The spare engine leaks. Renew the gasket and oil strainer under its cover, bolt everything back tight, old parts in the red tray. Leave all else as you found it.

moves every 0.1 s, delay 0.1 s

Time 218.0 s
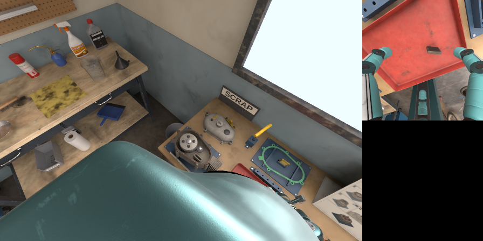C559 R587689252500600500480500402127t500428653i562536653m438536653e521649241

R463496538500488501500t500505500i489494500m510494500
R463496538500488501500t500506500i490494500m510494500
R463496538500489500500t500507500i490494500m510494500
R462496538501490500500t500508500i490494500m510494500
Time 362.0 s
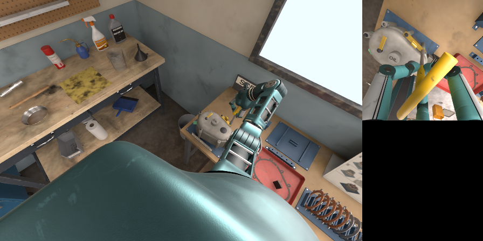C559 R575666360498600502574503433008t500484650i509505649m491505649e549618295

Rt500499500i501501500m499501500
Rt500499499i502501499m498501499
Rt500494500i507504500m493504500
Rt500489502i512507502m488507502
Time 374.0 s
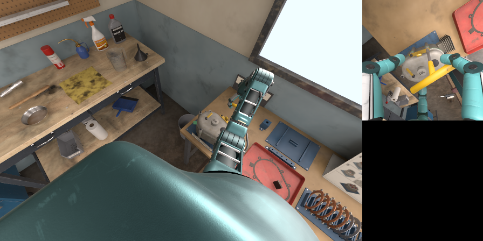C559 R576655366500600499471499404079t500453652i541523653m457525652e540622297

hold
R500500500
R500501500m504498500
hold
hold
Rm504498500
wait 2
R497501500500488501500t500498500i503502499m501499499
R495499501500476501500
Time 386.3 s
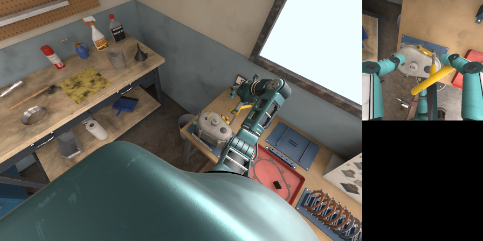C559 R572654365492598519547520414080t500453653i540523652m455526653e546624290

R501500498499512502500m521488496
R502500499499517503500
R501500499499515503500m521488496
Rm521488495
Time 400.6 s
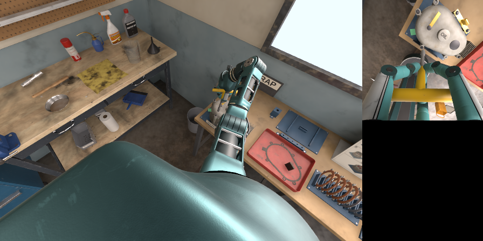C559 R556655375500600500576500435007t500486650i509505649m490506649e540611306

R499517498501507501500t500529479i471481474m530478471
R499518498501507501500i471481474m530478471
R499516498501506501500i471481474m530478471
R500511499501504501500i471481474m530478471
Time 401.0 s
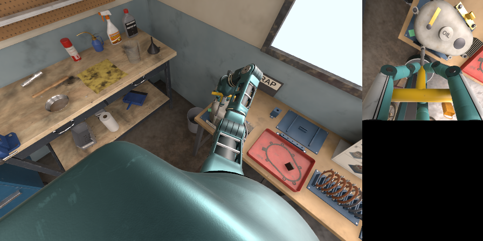C559 R555662375498600501570502428007t500486650i509505649m490506649e539615304

R500507500i471481474m530478471
R500505500i471481474m530478471
R500504500i471481474m530478471
R500503500500502500500i472481474m530478471
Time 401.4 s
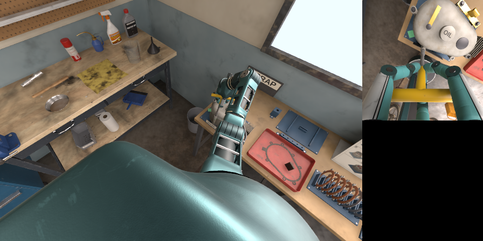C559 R555665375498600502568503427007t500486650i509505649m490506649e539617302

R499501500500507500500i472481474m530478471
R499500499500512500500i472481474m530478471
R499499499500514500500i472481474m530478471
R500499500500511500500i472481475m530478471
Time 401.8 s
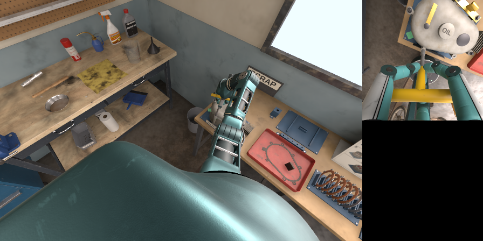C559 R555666375498600502559503419007t500486650i509505649m490506649e538619301

R500499500500498500500i472481475m530478471
R501499500500487500500i472481475m530478471
R501499500500481500500i472481475m530478471
R500499500500480500500i472481475m530478471
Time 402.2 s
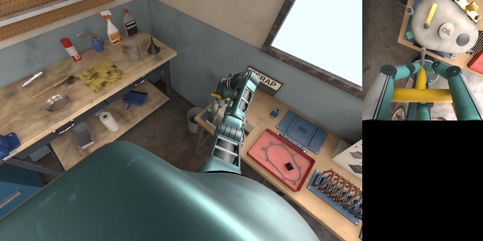C559 R555666375498600502563503423007t500486650i509505649m490506649e538618301

R500499500500481500500i472481475m530478471
R500499500500485501500t500530479i472481475m530478471
R500499499500497501500i472481475m530478471
R500499499500508500500i472480475m530478471
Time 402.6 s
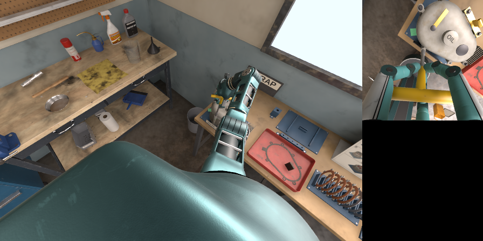C559 R555666375497600501580503440007t500486650i509505649m490506649e540613305

R499500499500513500500i472480475m530478471
R499501500500512500500i472480475m530478471
R499502500500508500500i472480475m530478471
R500501500i472480475m530478471
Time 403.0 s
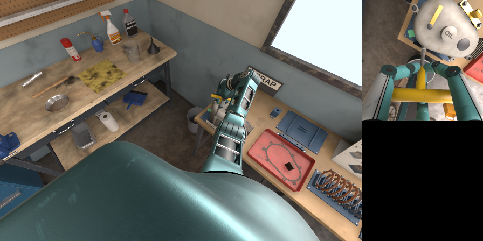C559 R555666375497600502569503427007t500486650i509505649m490506649e539616303

R500501499i472480475m530478471
Ri472480475m530478471
Ri472480475m530478471
R500501500i472480475m530478471
Ri472480475m530478471
Ri472480475m530478471
Rt500521487i481486485m521485483
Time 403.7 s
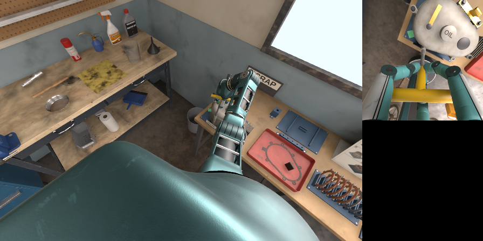C559 R555666375497600502568503427008t500486650i510506649m490506650e539617303

Rt500505498i495496498m506496497
Rt500499500i501500500m499500500
Rt500499500
Rt500499500i501501500m499501500
Rt500498500i502501500m499501500
Rt500492500i508505501m492505501
Rt500488501i512507502m488507502
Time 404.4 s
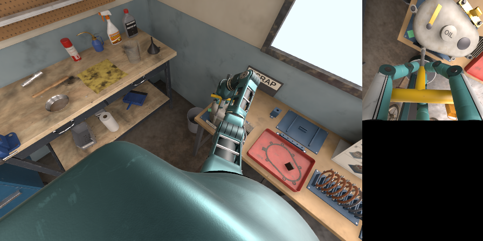C559 R555667375497600502568503427013t500483651i512507650m488507650e539617302

Rt500491501i510506502m490506502
Rt500496501
R500496501500500499500
R501487505499500498500
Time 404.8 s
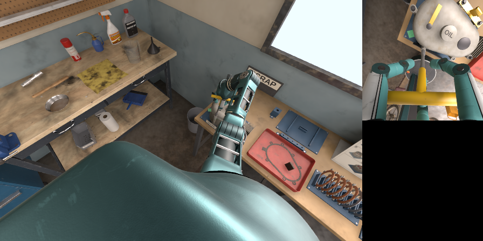C559 R555667375497600502568503427036t500473652i522513652m477513652e539617302

R501478507498500497500
R501471505
R500468502
R500467500
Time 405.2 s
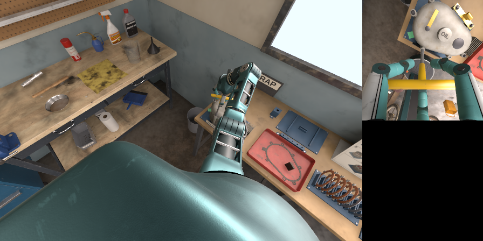C559 R555659377500600500568500427037t500473652i523513652m477513652e539613305

R501471501500498500500t500503500i498499500m503498500
R505479507500491500500t500504500i497498500m504498500
R509489514500486500500
R510499519500490501500t500504500i497498500m504498500
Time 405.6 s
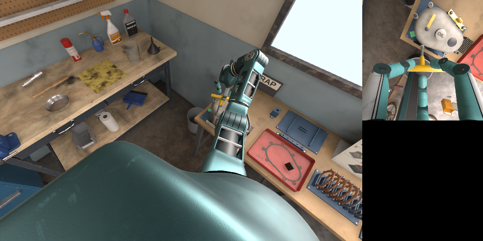C559 R556647378501600500572500430033t500475652i522512652m479512652e541607309

R510507518t500504500i497498500m504498500
R509512511500500500500m504498500
R508513503t500504500i497498500m504498500
R507509497t500504500i497498500m504498500
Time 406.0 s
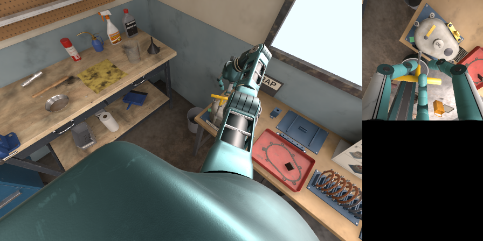C559 R560649384500600500577500437024t500480652i518511652m483510652e544592314

R509503493t500504500m504498500
R511502487t500504500i497498500m504498500
R511501481t500504500i497498500m504498500
R507501473t500504500i497498500m504498500
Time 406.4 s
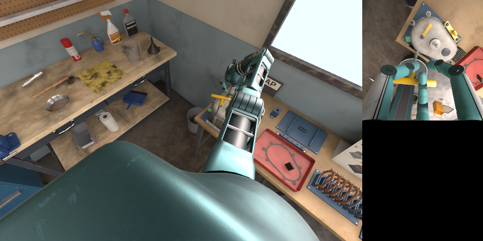C559 R564651382500600500577500437015t500484652i515509652m487507652e546594313

R499500467t500504500i497498500m504498500
R485500464t500504500i497498500m504498500
R472500469t500504500i497498500m504498500
R461500483t500504500i496498500m504498500
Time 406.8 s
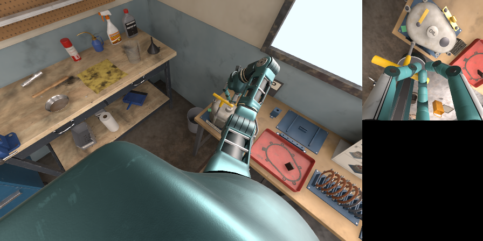C559 R563651369500600501577500437006t500489652i512507652m492505652e544612303

R457500501t500504500i496498500
R461501520t500505500i496498500
R474501534t500504500i496498500m503498499
R492500542i495497500
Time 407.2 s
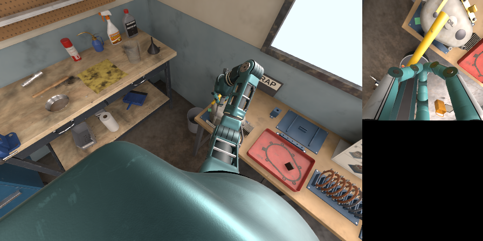C559 R548652368500600500577500437001t500492653i509505653m493504653e536619302

R508499541t500505498i496497498m506496497
R522499530t500506497i494497497m508495496
R529500520m507496496
R535500507t500506497m507496496
